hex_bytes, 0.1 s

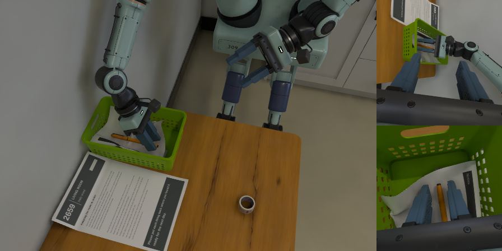R -89 815 554, 42 87 -24, -24 -15 -96, 28. L 132 590 611, -83 44 -35, -54 -79 30, 60. Camera 845, 1 80 60, 100 -2 0

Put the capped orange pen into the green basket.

82D81178D800800800B2F8008008008008008005DE
